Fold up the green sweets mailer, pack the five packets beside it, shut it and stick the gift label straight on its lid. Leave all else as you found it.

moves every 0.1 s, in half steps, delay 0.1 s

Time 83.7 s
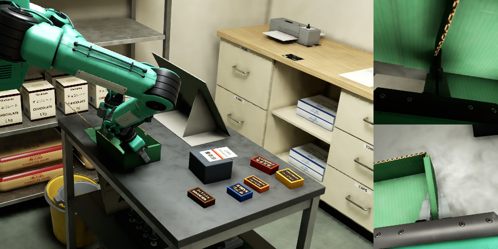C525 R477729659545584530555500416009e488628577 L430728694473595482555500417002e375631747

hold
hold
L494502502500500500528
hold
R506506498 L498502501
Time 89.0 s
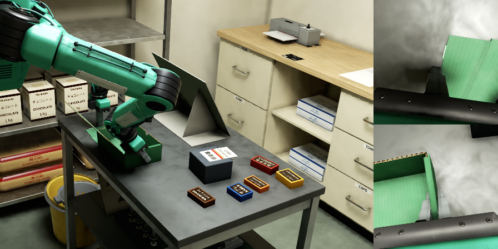C525 R478729658546583530554500416009e488628577 L422733732500600500556500417000e351624760

L505464492
L508452486
L510444481
L514444475
L520446469
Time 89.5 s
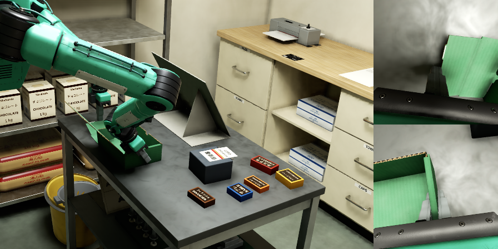C525 R478729658546583530554500416009e488628576 L423724731500600500556500417000e349620762

L524450463
R502506499 L526458458e530486495
L525468458e532488494
L516480470
hold
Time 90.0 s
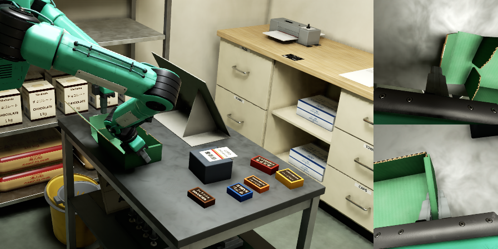C525 R478729658546583530554500416009e488628577 L428713722500600500556500417000e354616762

hold
hold
hold
hold
L483498524
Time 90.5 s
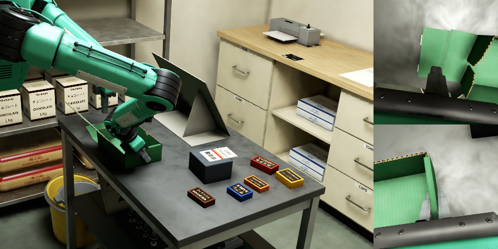C525 R478729658546583530554500416009e488628576 L429712721500600500556500417000e355616762

L466496550
L456496564
L458496559
L473496536
L490498513
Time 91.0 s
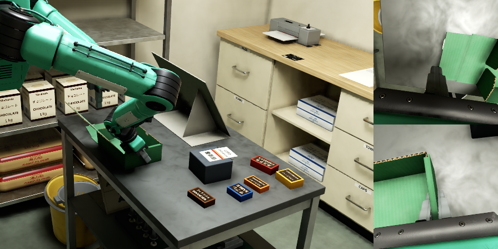C525 R478729658546583530554500416009e488628576 L421712734500600499556500417000e345613765

hold
hold
L500532496
L500568496e527530487
L502588495
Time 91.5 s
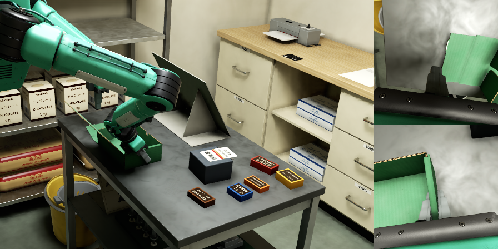C525 R478729658546583530554500416009e488628577 L420716734500600499556500417000e343614765

L503582497
L500560496
L500532496502498499500
L508504486
L513484478
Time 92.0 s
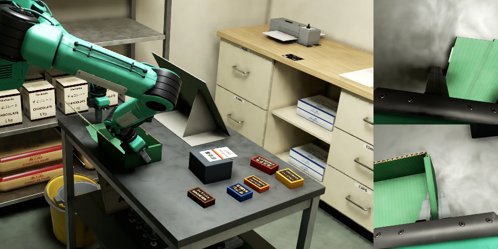C525 R478729658546583530554500416009e488628576 L421732733500600500556500417000e349623761

L515460477
L514442480
L521434471
L525434460
L531436452e533474498
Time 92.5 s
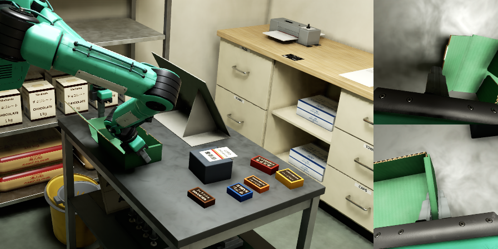C525 R478729658547583530554500416009e488628576 L425720728500600500556500417000e350619762

L533440451
L523460465
hold
hold
hold
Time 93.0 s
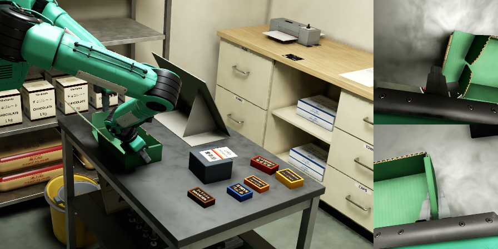C525 R478729658546584530554500416009e488628577 L430710720499600500556501417000e356615761

L508488486499500498540
L517478476499500498540
L519476471500500500540
L516482475500500500540
L516490475500500500530
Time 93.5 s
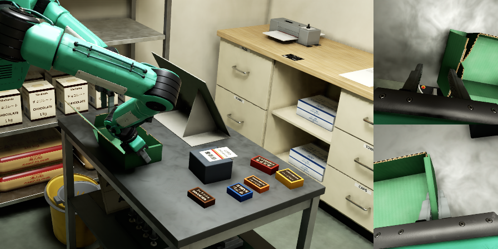C525 R478729658546584529553500415009e488628577 L433707716500600500556500417060e359614761

L519498471
L526510462
L530518456
L527526459
L523530465
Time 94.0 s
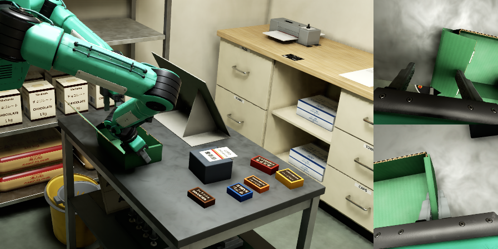C525 R478729658546584529553500415009e488628577 L439708707500600500556500417080e366617757

L520536469
L519538471
L511540483
L501538497e510516487
L491538510
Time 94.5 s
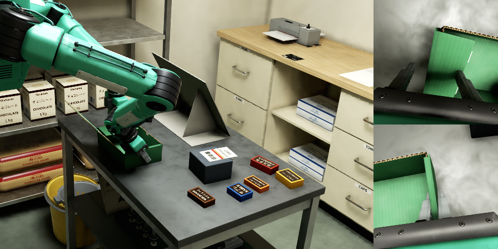C525 R478729658546584529553500416009e488628577 L443718701500600500556500417080e374623751

L487536516
L490522513
L494508507
hold
hold
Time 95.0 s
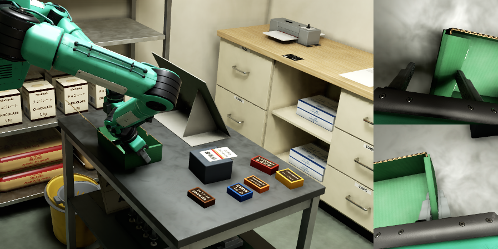C525 R478729658546584530554500416009e488627577 L442723702500600499556499417080e373626750

L503508501511500489465
L510516498518500476500
L511518502523500470500
L509514507524500467500
L510510509522500468500
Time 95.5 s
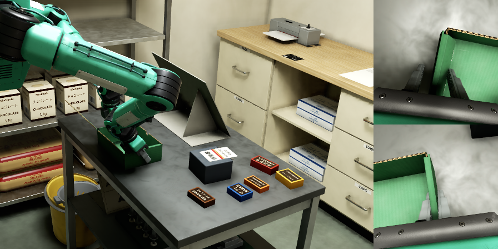C525 R478729658546583530554500416009e488627577 L444726703517598511556500417046e372628750

L509508507521500471500e492520497
L510506509520500473500e495520493
L511504506520500473500e493524492
L507502508518498474500e491524493
L505500507515498479500
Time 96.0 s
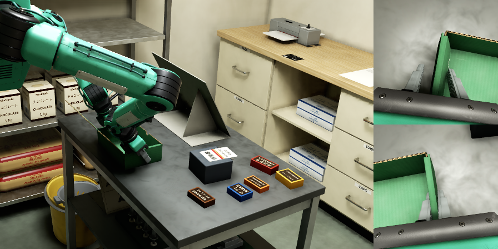C525 R478729658546583530554500416009e488628577 L447728704541587527556500417046e369633749

L504498505508500488500
hold
hold
L499502503502500499460
L497502503502500499460
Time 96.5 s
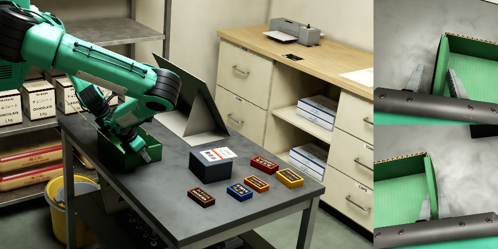C525 R478729658546583530554500416009e488628577 L448728705547583531556499417046e368635749

L496502506502500499463
L493504516
R503508497502500495500
hold
hold
L497506508
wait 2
R503506497502500495506 L495510508503498497506
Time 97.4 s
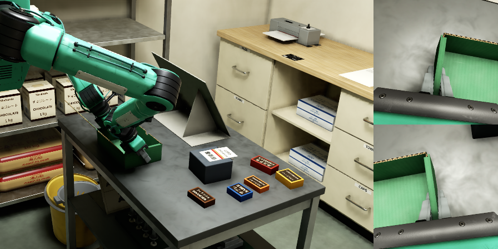C525 R478729659546583530554500416009e488628577 L447727705547583531555499417009e368635749

L495514508
R503510497 L495518508
R503514497 L495524508502498499506e506506493
R503520497 L495528508e512504491
R503524497505500492506 L495532508504498499506e513504491
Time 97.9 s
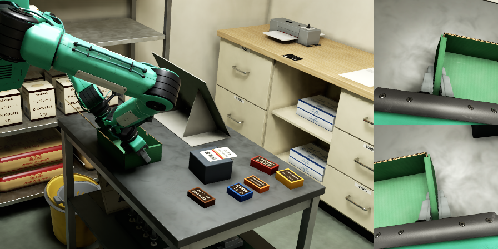C525 R478729659546584530554500416009e488627577 L447728705547583531556499417010e368635749

R503526497 L495534508e509510490
R503528497 Le505514492
L495532508
hold
R503528497
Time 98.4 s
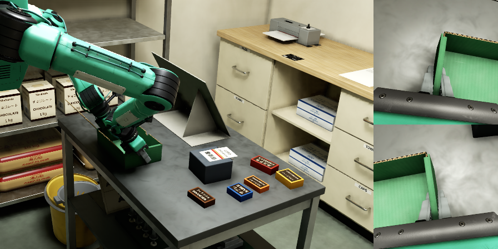C525 R478729659545584530554500416009e488628577 L447729705546583530556499417010e371633748

hold
R503528497503500492517 L497530508505498496517
R501520497 L498522505
R502512499 L500514504
R501502502e496510500 L503504501
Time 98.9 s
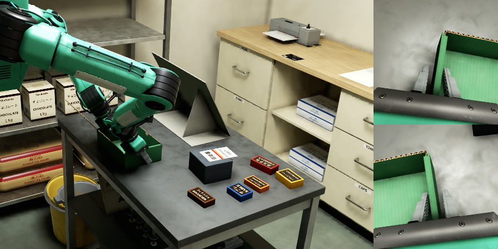C525 R477729658544585529554500416026e488627578 L447729705545584530556500417027e371633748

R501496502 L504498500
R499496503 L504496500
R498496501 L502496499
R498498501
L499498498
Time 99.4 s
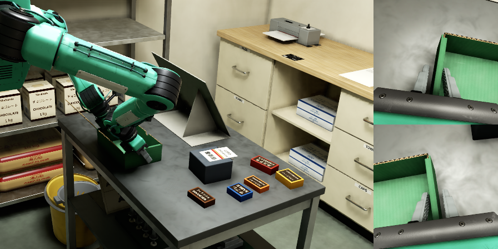C525 R478728659547583530554500416026e488627577 L448728705546583531556500417027e371633749

L499500498
hold
R496496500500500500500 L499496496500500500500
R492472495494500511500 L493472494493500509500
R488446492487500522500e519444495 L490444491486500520500e508446521
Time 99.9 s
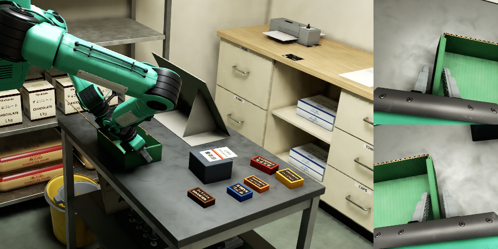C525 R477727659547583530555500416026e488627577 L447727705546583531556500417027e370633749

R487428490485500527500e523426493 L486428492480500525500e508430525
R489430487485498534500 L485430495474502527500
R492440484495494547500 L483440500457506523500
R498450484505492562500 L485448506440508517500
R502452484511492568500e507468414 L487454509432510513500
